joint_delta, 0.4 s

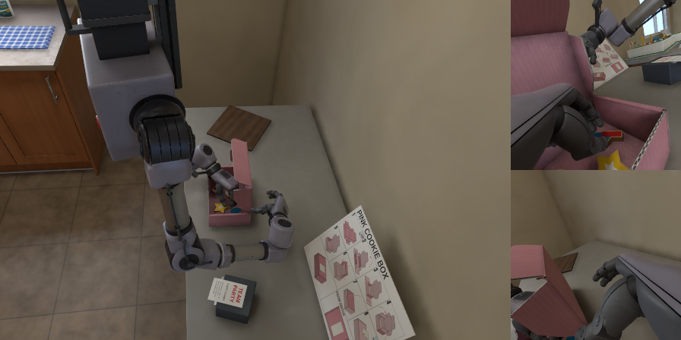R joints -6 15 77 -99 69 145, 362 -120 159, -35 71 -61, 90 44 0, 78, tips 15 0 124, 25 93 125, 5 93 125, -11 40 66, -27 37 59. L joints -21 -8 75 -111 51 90, 268 -24 56, -3 -48 -88, -68 65 -33, 14, tips 15 -29 124, 21 -59 126, 5 -58 125, -11 -40 66, -27 -38 59. Torso joints 629. Base. Camera -28 -800 1252, 29 58 -76, 93 -36 8

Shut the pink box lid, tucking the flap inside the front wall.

R500500500500500500501t500500500i500500500m500499500r500500500l500500499 L521483434530468441486t500492500i499508500m500508500r500500499l500500500 B500500500
